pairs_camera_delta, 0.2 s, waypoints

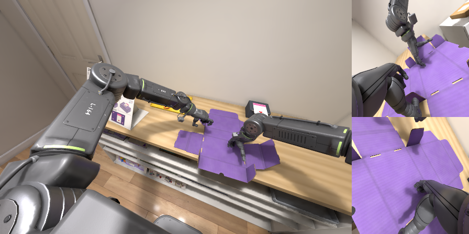R 294 178 575, 2 98 21, -4 -21 98, 81, tips 13 -26 94, 17 105 95, 3 102 96, -10 105 93, -24 101 75. L 145 50 632, 23 70 67, -97 8 24, 31, tips 13 -9 91, 13 -69 92, 5 -37 62, -8 -34 55, -18 -33 50. Base. Camera 566, 0 -72 -69

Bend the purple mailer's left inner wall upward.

R: position x=+1 y=+10 z=+5 rotation rx=-3.3 ry=+0.0 rz=-0.1 thumb thumb_x=+0 thumb_y=+0 thumb_z=+0 index index_x=-1 index_y=-2 index_z=+1 middle middle_x=+1 middle_y=+20 middle_z=-8 ring ring_x=+0 ring_y=+1 ring_z=-1 little little_x=+0 little_y=+0 little_z=+0 | L: position x=-48 y=+11 z=-3 rotation rx=-0.7 ry=+1.9 rz=+3.8 grip=-1 thumb thumb_x=+0 thumb_y=+0 thumb_z=+0 index index_x=+0 index_y=+0 index_z=+0 middle middle_x=-1 middle_y=+0 middle_z=+0 ring ring_x=+1 ring_y=+0 ring_z=+0 little little_x=+0 little_y=+0 little_z=+1
